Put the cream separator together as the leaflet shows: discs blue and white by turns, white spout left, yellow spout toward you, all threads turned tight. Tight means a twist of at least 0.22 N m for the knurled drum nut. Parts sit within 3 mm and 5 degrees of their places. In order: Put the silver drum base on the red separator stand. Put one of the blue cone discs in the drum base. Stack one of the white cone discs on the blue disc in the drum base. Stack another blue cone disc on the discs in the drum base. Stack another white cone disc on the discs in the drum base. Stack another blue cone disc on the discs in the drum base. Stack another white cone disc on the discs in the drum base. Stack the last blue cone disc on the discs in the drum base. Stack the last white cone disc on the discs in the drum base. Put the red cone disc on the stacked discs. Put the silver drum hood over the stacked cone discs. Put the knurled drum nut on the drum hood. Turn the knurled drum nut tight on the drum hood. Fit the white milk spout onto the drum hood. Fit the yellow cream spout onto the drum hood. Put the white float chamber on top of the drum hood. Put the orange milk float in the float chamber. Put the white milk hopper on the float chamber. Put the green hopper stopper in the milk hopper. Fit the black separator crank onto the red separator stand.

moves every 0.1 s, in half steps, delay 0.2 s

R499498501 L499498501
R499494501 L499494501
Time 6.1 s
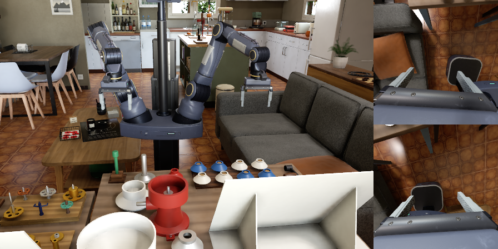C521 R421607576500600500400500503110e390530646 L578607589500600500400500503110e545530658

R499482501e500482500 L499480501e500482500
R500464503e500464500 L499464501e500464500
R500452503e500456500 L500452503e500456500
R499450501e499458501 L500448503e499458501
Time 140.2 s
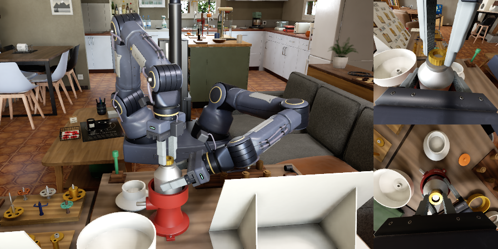C521 R485600441500600500566500575033e452516507 L482615441409541506507500600079e589583494

R499500501500500500513
hold
hold
hold
hold
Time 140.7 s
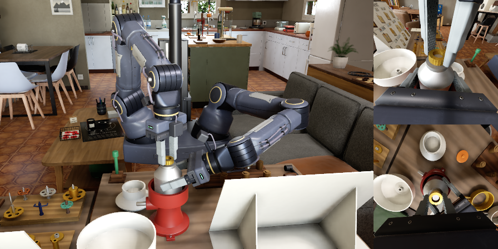C521 R485600441500600500567500574035e452516507 L482615441409540506507500600079e589583494

hold
R499498501500496500500
R500498503500474500500
R500498503500448500500
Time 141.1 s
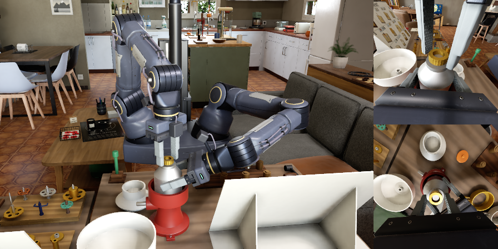C521 R485601441500600500567500574046e452516507 L482615441409541506507500600079e589583494

R499500501499422499500
R499498501499406499500
R499498501500398500500
R499500501500398500500
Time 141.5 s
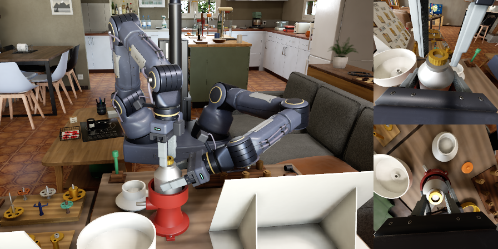C521 R485600441500600500518500598046e448517506 L482615441409541506507500600079e589583494

R499500501500400500500
R500498503500398500500
R500498503500398500500
R499498501500400500500
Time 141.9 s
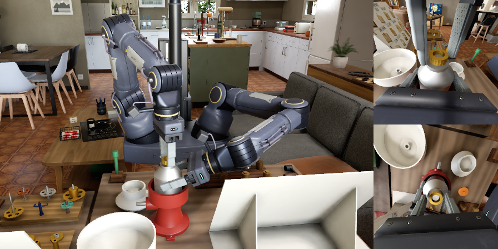C521 R486600441500600500444500583046e444518503 L482615441409541506507500600079e589583494

R499500501500398500500
R499500501500398500500e475512483
R499500501500396500500
R499498501500398500500
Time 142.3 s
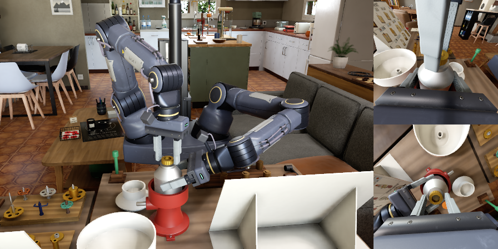C521 R486601441500600500405500530046e441519501 L482615441409541506507501600079e589583494

R500498503500398500500
R500498503500400500500
R499500501500398500500
R499500501500398500500
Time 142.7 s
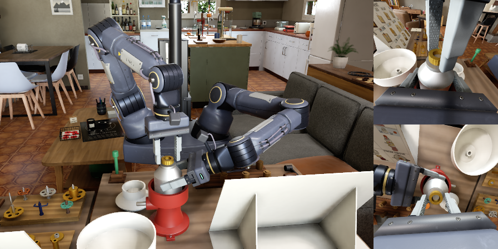C521 R486600441500600500415500447046e435522498 L482615441409541506507500600079e589583494

R499500501500400500500
R499498501500398500500
R500498503500398500500
R500498503500398500500
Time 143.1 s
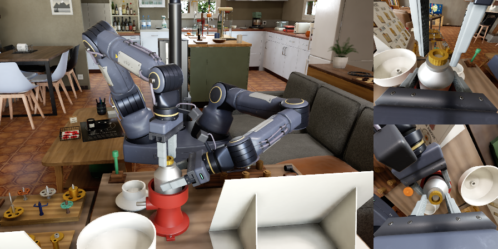C521 R485600441500600500477500403046e432524495 L482615441409541506507500600079e589583494

R499500501500398500500
R499500501500398500500e482520481
R499498501500396500500
R499498501500400500500
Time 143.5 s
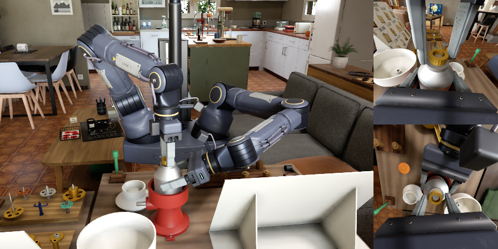C521 R485600441500600500552500415046e428528492 L482615441409541506507500600079e589583494

R500500503500400500500
R501500501499400499500
R500498500499414499500
R499498501500434500500
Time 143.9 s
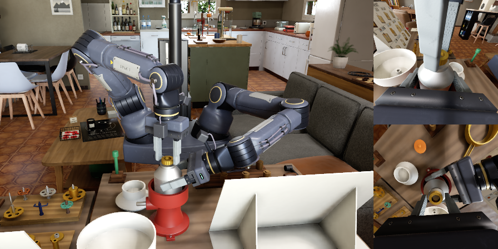C521 R486600441500600500597500474046e425531490 L482615441409541506507500600079e589583494

R500500503500466500500
R500500503500490500500
R500498503500498500500
R499498501500500500460
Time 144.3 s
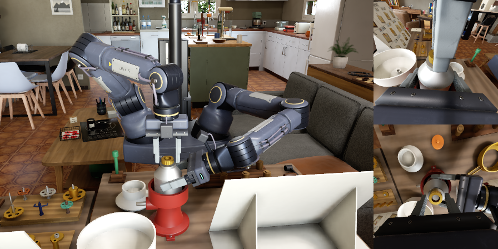C521 R486600441500600500600500505046e424532489 L482615441409541506507501600079e589583494

R499498501500500500460
R499498501500500500460
R500500503500500500460
R500500503500502500490
R500500503500500500490
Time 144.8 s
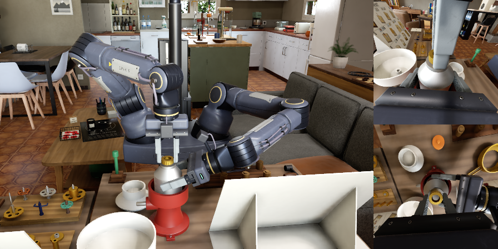C521 R485600441500600500600500505033e424532489 L482615441409541506507500600079e589583494

R499500501500504500490
R499500501500526500500
R500500503500552500500
R500500503500578500500e509494505
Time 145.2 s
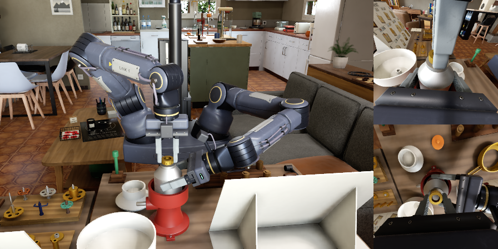C521 R485600441500600500600500497033e424532489 L482615441409541506507500600079e589583494

R500500503500592500500
R499500501500600500500
R500500503500602500500
R500500503500602500500
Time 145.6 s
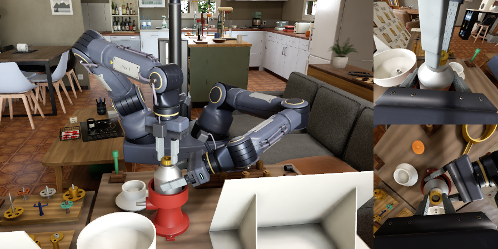C521 R485600441500600500577500436033e427529491 L482615441409541506507501600079e589583494

R500500503500602500500
R500500503500600500500
R499500501500600500500
R499500501500602500500
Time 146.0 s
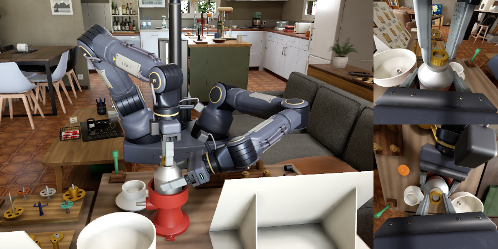C521 R485600441500600500510500401033e430526494 L482615441409540506507501600079e589583494

R499500501500602500500
R500500503500602500500e513494507
R500500503500602500500
R499500501500604500500
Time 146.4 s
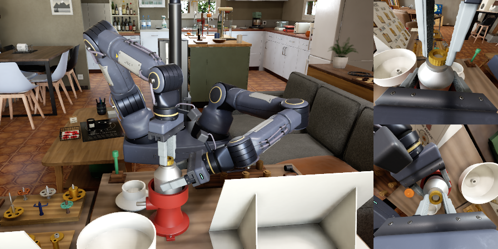C521 R485601441500600500438500421033e434523497 L482615441409540506507501600079e589583494

R499500501500600500500
R499500501500600500500
R499500501500600500500
R499500501500602500500
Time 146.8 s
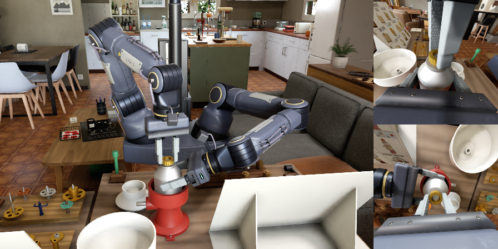C521 R485601441500600500401500488033e437521499 L482615441409541506507500600079e589583494

R499500501500602500500
R499500501500602500500
R499500501500604500500
R499500501500602500500
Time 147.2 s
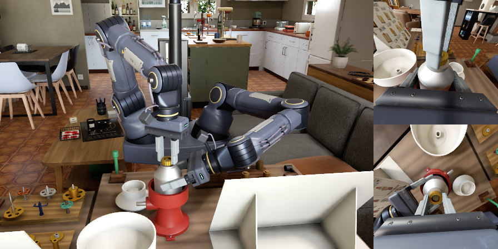C521 R486601441500600500421500561033e442519502 L482615441409541506507500600079e589583494

R499500501500600500500
R499500501500602500500
R499500501500602500500e519498504
R499500501500600500500
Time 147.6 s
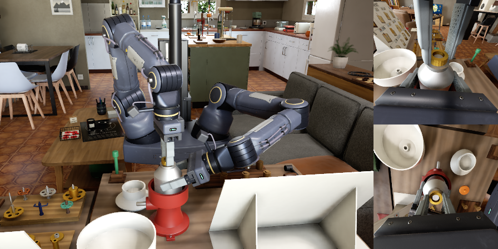C521 R486601441500600500486500599033e447517505 L482615441409541506507500600079e589583494

R499500501500600500500
R500500503500584500500
R499500501500566500500
R499500501500536500500
